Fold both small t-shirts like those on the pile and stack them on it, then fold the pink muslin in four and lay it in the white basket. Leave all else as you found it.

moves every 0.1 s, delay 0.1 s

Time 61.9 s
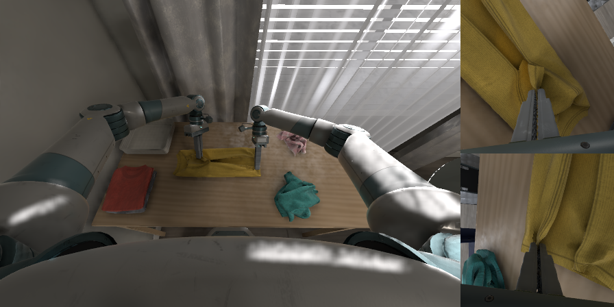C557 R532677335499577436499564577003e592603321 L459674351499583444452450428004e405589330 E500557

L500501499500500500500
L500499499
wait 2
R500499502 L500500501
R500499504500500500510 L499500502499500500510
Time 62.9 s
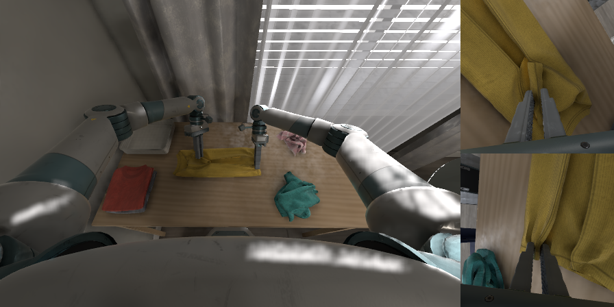C557 R532676337499576436499564576013e591603322 L458675352499582443452450428014e406589330 E500557

R501498498500500500497
hold
R500499499
R500499499500500500503
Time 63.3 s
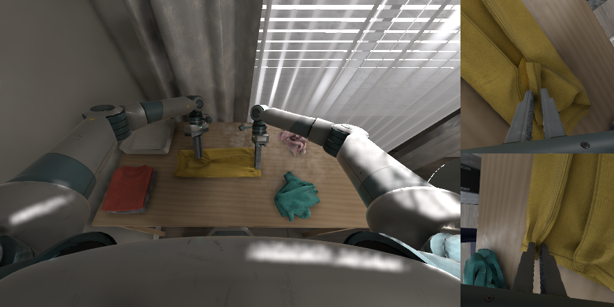C557 R532676336499576436499564576009e591603322 L458675351499582443452450428014e405589330 E500557

hold
hold
hold
hold
R500499501 L501500500507501499504
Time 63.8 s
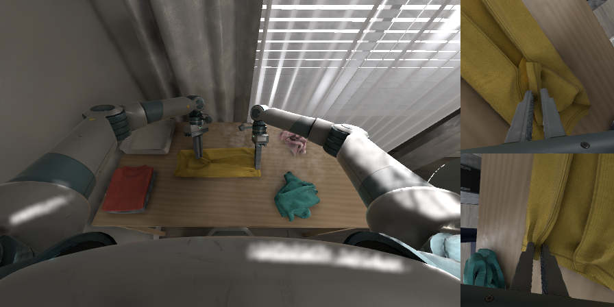C557 R532676336500576435499565576012e591603322 L458675351499582443452450428014e405589330 E500557

R500499503 L502500502514502499508
R500499505 L503501505520502499500
R499499506 L504501507521501499504
R500499508 L505502510522500499500
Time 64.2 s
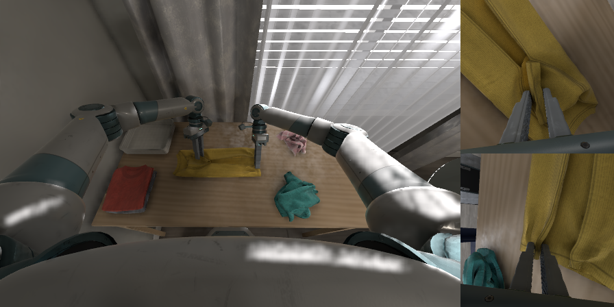C557 R532676338499576435499565576012e591602322 L459675353499590457450462422026e400587328 E500557

R500499509 L507502511522500500504
R500499509 L508502512522500500500e487492497
R500498509 L509501513521500500500
R500497509 L509499513519500499500
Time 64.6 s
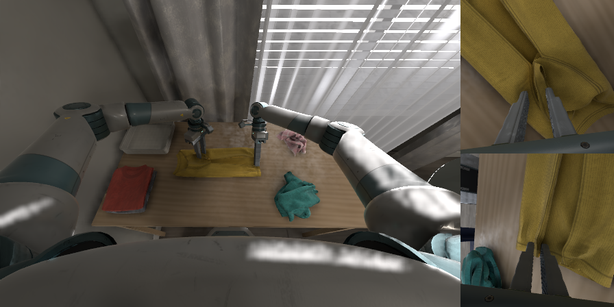C557 R532676341499576435499565576012e588602323 L461676357499598482450484415030e393584326 E500557

R500495509 L509498513516500499500
R500493509e492491507 L508498513511500499500
R500490508501500500500e494488508 L507498512
R499489505504502499500e503485507 L505495509502499500500
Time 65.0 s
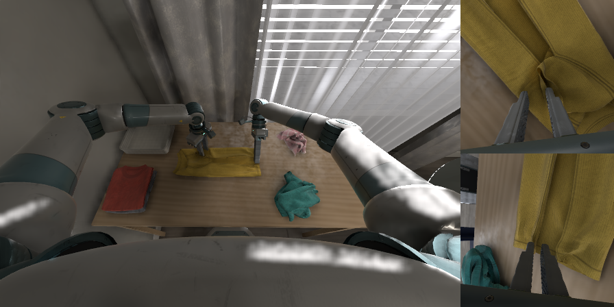C557 R532674344500576435499565576012e586600325 L464676362500600500449500414030e391583326 E500557

R498489501507503498509e512485503 L503490505500498500500
R497487497512506496500 L501483503500496500500
R496484495516508496511 L501477502500495500500
R495481495518509495500 L500473503500495500500
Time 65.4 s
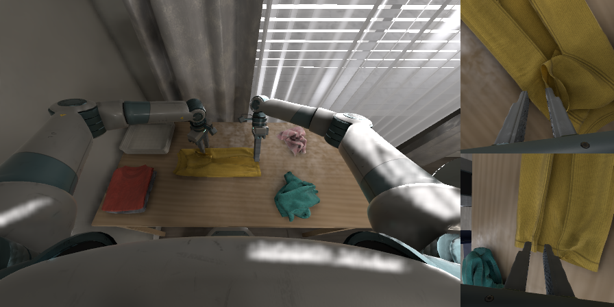C557 R531670345499582443504557582030e590595326 L465672364500600500452501412030e392581327 E500557

R495480495518509495500 L500473503500495501500
R495483495515508496500 L500477503500495500500
R496486496512506498500 L500483502
R498492497507503499500 L500489502500498500500
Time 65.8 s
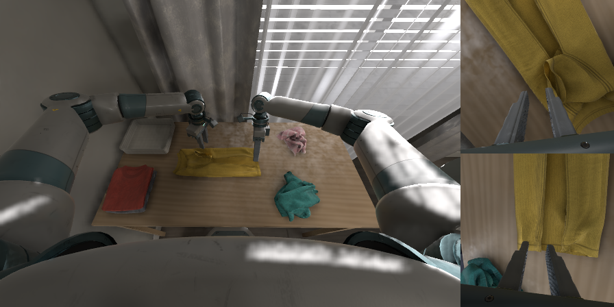C557 R529664344500592462516538591030e600590324 L465664365500600500458500409030e391577328 E500557

hold
hold
R500499499
hold
B501500500
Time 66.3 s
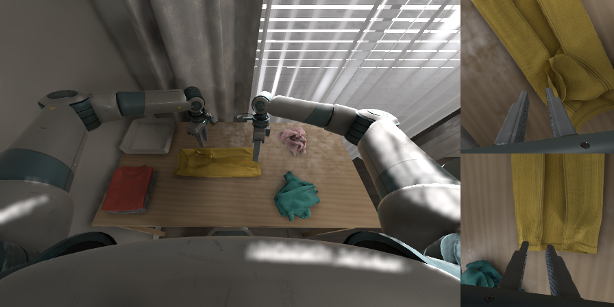C557 R529663343500594466518534592030e602589324 L465662366500600500459500409030e391576328 E500557

B507496500
B518491500
B525487500
B524487500
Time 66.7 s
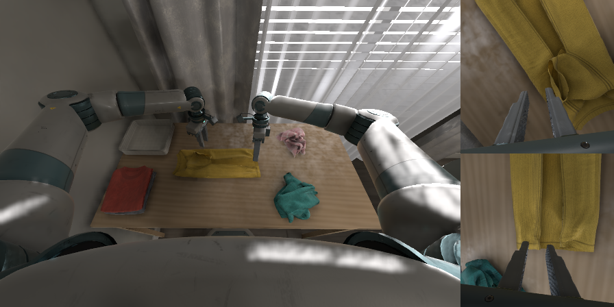C557 R529662344500594466518533593030e603589326 L465662367500600501458501409030e392576330 E500557

B515492500
hold
hold
hold
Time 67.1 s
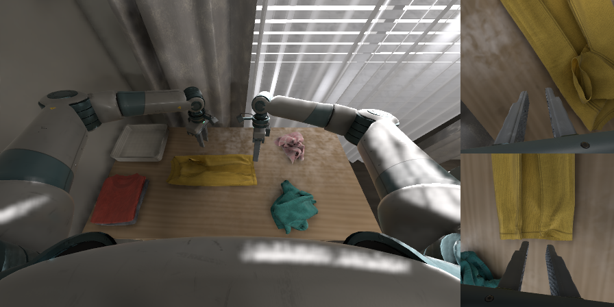C558 R528663342499594465518534592030e601589322 L465662365500600500459500409030e389575326 E500557

hold
hold
hold
hold
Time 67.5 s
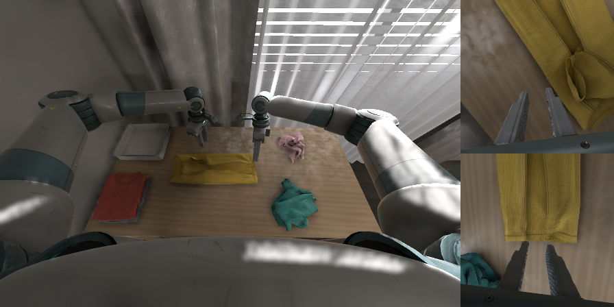C557 R529663344500594466518534592030e602589324 L465662366500600500458500409030e391576328 E500557

hold
hold
hold
hold
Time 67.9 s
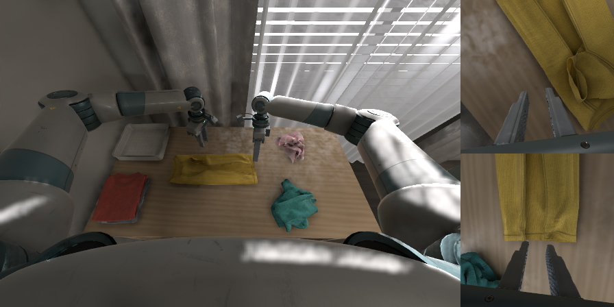C557 R529663343500594466518534592030e602589324 L465662366500600500459500409030e391576328 E500557

hold
R501498496501503500500 L503498499500496500500
R502497492502506499500 L505496498500492500500
R503497488504510499500 L510494498500487500500
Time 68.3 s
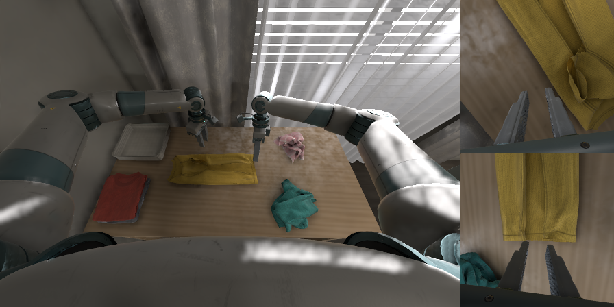C557 R529663343499594466519533592030e604589323 L465662366500600500461500408030e391576328 E500557

R504496485504513499500 L513494497500483500500
R505496483505515499500 L516494497500480500500
R504496483505516499500 L517494497500479500500
R504497484505516498500 L518495497500479500500
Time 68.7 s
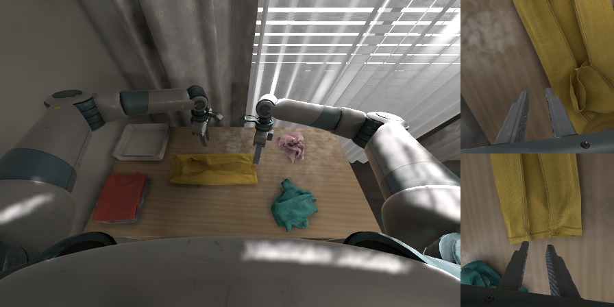C557 R530662339496596471532529590030e608590320 L469661365500600500477500403030e394576329 E500557

R503497485505516498500 L517496497500479500500
R503498485505516498500 L518496496500479500500
R503498486505516498500 L518496496501479500500
R502498486505516499500 L519497496501479500500
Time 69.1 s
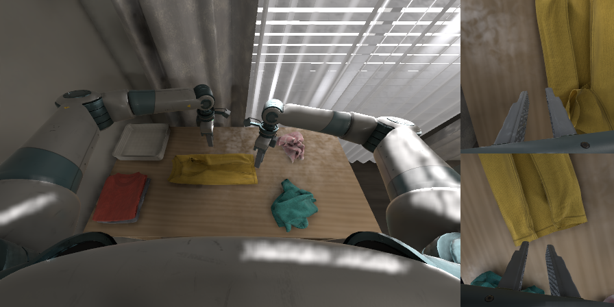C557 R531661334494597478550522584030e614590316 L475659364500600500503500400030e398578331 E500557

R502498487505516499500 L519498496500479500500
R502499488505516499500 L519498496500479500500
R501499489505516498504 L519499496500479500504
R501499491505516498500 L520499496500479500500
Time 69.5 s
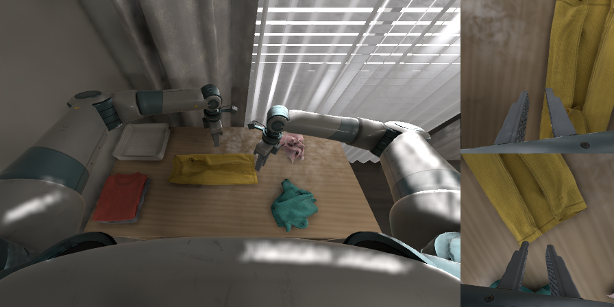C557 R532661329492599487567515572030e619592312 L483659363500600500531500405031e405580333 E500557

R500499491505516498500 L520499495500479500500
R500500492504515499500 L521499495501479500500
R500500493503514499500 L521499495501479500500
R500500494502513500500 L522500496501479501500
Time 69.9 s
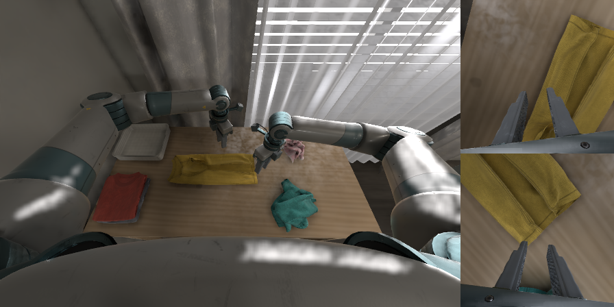C557 R532661326492600494580510559034e620594310 L490659362499600500554500416034e411582334 E500557

R499501493501512500500 L521501496501479502500
R498502493500512500500 L522503495501479502500
R498503493499511500500e500503498 L522504494501479502500
R497504493499511501500 L523505494502479502500
